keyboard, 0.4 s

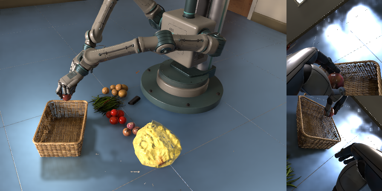R -287 754 1175, 0 100 0, -63 0 -78, 93, tips 15 -10 122, 21 103 119, 4 105 123, -13 105 119, -28 101 98. L -325 724 946, -19 98 -4, 75 17 64, 33, tips 15 -20 122, 24 -64 123, 7 -72 123, -8 -29 64, -17 -31 57. Camera 926, 4 60 80, 100 -7 0

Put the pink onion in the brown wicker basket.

R> f12 L> f11 x15
